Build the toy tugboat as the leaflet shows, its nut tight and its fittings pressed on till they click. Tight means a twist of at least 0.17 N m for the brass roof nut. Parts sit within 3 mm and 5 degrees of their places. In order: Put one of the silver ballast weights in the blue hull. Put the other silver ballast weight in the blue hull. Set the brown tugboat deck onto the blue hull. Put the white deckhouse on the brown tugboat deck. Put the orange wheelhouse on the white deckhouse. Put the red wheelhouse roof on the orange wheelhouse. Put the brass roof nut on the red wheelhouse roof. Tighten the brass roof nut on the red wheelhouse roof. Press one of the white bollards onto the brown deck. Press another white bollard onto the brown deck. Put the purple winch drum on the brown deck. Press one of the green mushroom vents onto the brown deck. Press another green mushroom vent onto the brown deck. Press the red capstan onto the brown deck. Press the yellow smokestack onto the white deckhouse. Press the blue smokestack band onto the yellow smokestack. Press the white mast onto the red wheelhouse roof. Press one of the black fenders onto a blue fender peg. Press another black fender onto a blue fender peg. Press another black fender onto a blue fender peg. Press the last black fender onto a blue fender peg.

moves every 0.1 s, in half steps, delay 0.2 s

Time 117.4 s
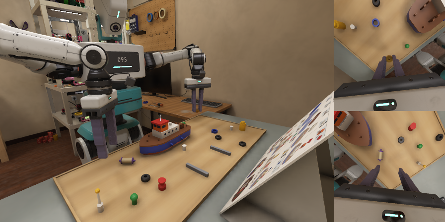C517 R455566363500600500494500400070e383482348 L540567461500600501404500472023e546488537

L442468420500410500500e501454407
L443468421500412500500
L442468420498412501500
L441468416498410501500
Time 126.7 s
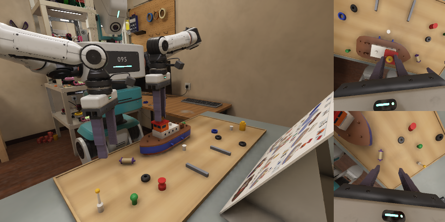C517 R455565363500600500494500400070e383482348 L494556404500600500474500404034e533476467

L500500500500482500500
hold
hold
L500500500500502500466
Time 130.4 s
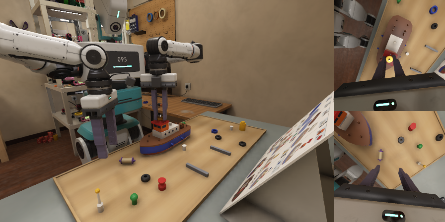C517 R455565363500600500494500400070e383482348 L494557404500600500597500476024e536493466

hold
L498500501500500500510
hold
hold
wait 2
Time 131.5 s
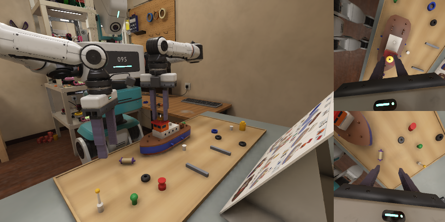C517 R455565363500600500494500400070e383482348 L494557404500600500597500476034e536493466

L502500499500390500500
L500500500500384500500e498486501
L500500500500384500500
L500500500500384500500
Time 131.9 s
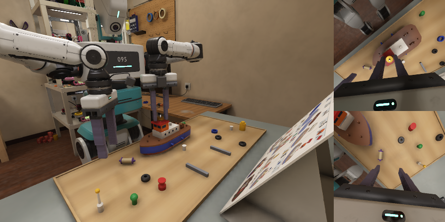C517 R455565363500600500494500400070e383482348 L494557404500600500591500542034e536492466

L502500499500384500500
L502500499500384500500
L500500500500382500500
L501500502498382501500e501484506
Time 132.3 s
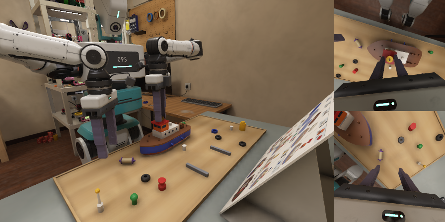C517 R455565363500600500494500400070e383482348 L494557404501600500524500597034e536489466

L501500502498384501500
L501500502500384500500
L500500500500384500500
L500498500500384500500
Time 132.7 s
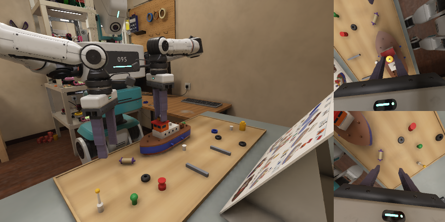C517 R455565363500600500494500400070e383482348 L494557404500600500439500579034e536486467

L499500503500384500500e496482502
L498500501500384500500
L498500501500384500500
L500500500500384500500
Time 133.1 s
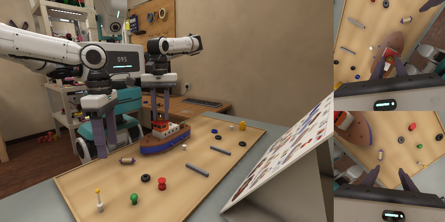C517 R455565363500600500494500400070e383482348 L494557404500600500400500502034e535483467

L500500500500384500500e491474500
L500500500500384500500
L498500501500392500500
L498500501500408500500
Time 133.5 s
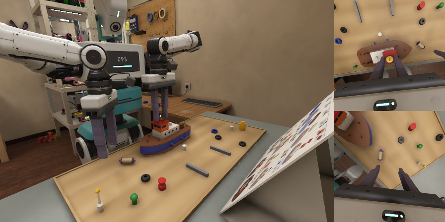C517 R455565363500600500494500400070e383481348 L494557404500600500428500431034e534479467

L500500500500434500500
L499500498500468500500
hold
hold
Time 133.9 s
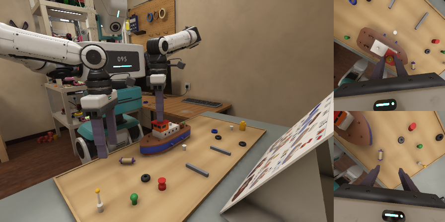C517 R455565363500600500494500400070e383481348 L494557404500600500500500400034e532475467

L500500500500500500466
hold
hold
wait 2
L501500502
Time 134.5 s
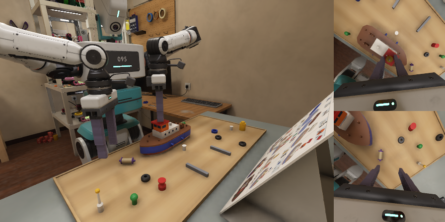C517 R455565363500600500494500400070e383481348 L494557404500600500504500400025e532475467

L501500502502502499500
L501500502502526499500
L501500502500556500500
L501500502500584500500
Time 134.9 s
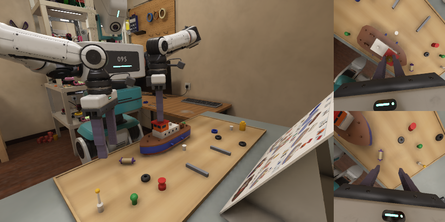C517 R455565363500600500494500400070e383481348 L494557404500600500500500400023e532475467

L501500502500604500500
L503500501500612500500
L503500501500616500500
L502500499500616500500
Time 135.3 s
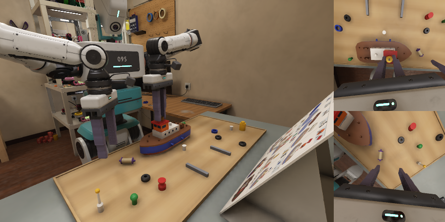C517 R455565363500600500494500400070e383481348 L494557404500600500437500422023e533478467

L502500499500616500500
L502500499500616500500
L502500499500616500500e501510497
L501500497500616500500
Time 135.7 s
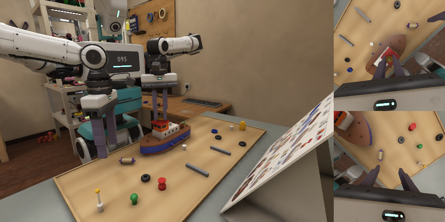C517 R455565363500600500494500400070e383481348 L494557404500600500400500501023e535483467

L501500497500618500500
L501500497500618500500
L501500497500616500500
L501500497500616500500
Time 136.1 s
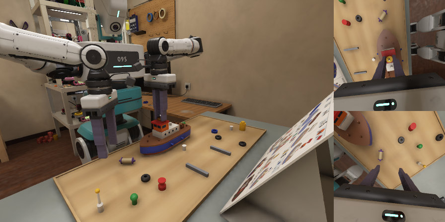C517 R455565363500600500494500400070e383482348 L494557404500600500430500571023e536486467

L499500498500616500500
L499500498500616500500
L497500499500616500500
L497500499500616500500e498504496
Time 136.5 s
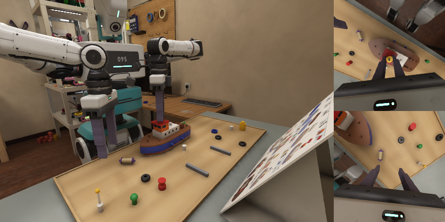C517 R455565363500600500494500400070e383482348 L494557404500600500522500597023e536489466

L497500499500618500500
L497500499500618500500
L497500499500616500500
L498500501500600500500
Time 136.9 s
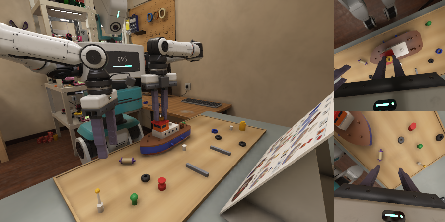C517 R455565363500600500494500400070e383482348 L494557404500600500590500543023e536491466

L498500501500580500500
L498500501500550500500
hold
hold
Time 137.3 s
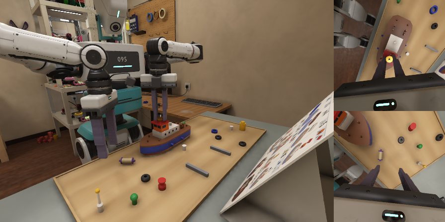C517 R455565363500600500494500400070e383482348 L494557404500600500597500476023e536493466

L498500501500500500511
hold
hold
hold
L500500500500498500500
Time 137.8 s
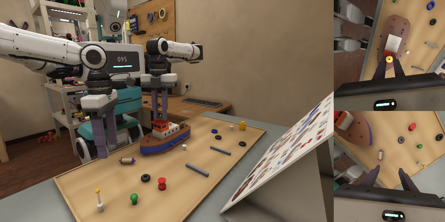C517 R455565363500600500494500400070e383482348 L494557404500600500596500472023e536494466

L502500499500476500500
L502500499500446500500
L500500500500416500500
L500500500500394500500e498486501
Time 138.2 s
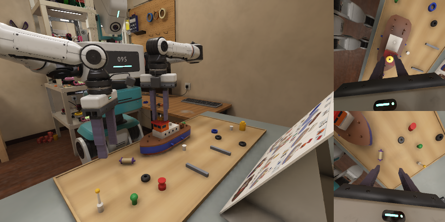C517 R455565363500600500494500400070e383482348 L494557404500600500598500479034e536493466

L502500499500386500500
L502498499500384500500
L500500500500384500500
L500500500500384500500
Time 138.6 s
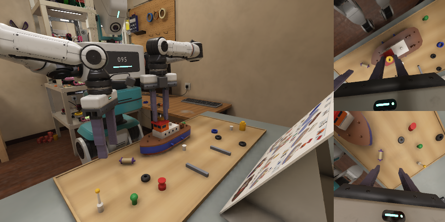C517 R455566363500600500494500400070e383482348 L494557404500600500586500552034e536491466

L500500500500384500500
L501500502500384500500
L501500502500384500500e500484504
L502500499500382500500
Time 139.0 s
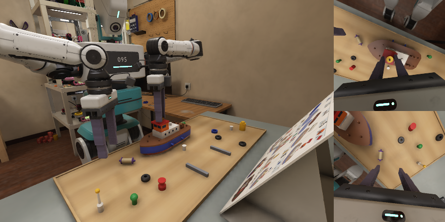C517 R455565363500600500494500400070e383482348 L494557404500600500513500599034e536489466

L500500500500382500500
L498500501500384500500
L500500500499384498500
L500500500499384498500
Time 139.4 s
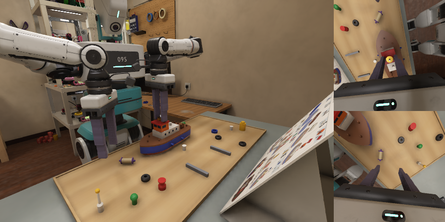C517 R455565363500600500494500400070e383482348 L494557404500600501430500572034e535486466

L499500503500384500500e497482504
L498500501500384500500
L500500500500384500500
L500500500500384500500
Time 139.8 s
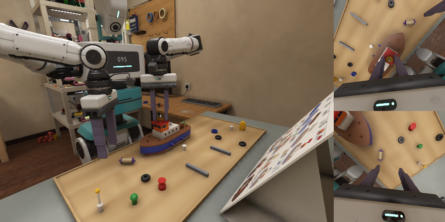C517 R455565363500600500494500400070e383482348 L494557404500600500400500491034e535483467

L500498500500384500500e492474502
L500500500500386500500
L500500500499400498500
L498500501500420500500
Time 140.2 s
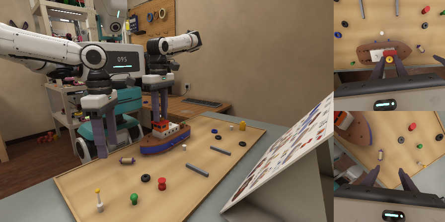C517 R455565363500600500494500400070e383482348 L494557404500600501436500423034e533479467

L500500500500452500500
L500500500500482500500
L500500500
hold
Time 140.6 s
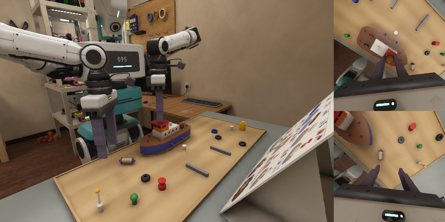C517 R455565363500600500494500400070e383482348 L494557404500600500502500400034e532475467

L500500500500500500466
hold
hold
hold
hold
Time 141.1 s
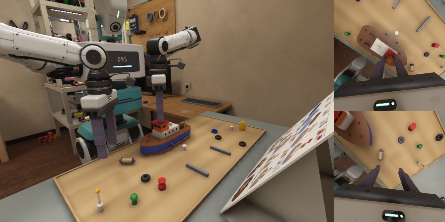C517 R455565363500600500494500400070e383482348 L494557404500600500503500400025e532475467

hold
L500500500500502500500
L500500500500526500500
L500500500500556500500
L500500500500582500500
L500500500500604500500
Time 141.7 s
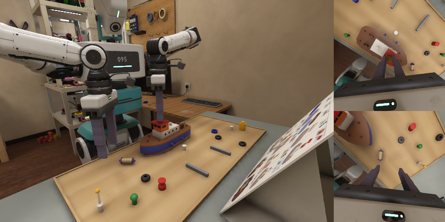C517 R455565363500600500494500400070e383482348 L494557404500600500495500400023e532476467

L502500499500614500500
L502500499500616500500
L502500499500616500500
L502500499500616500500
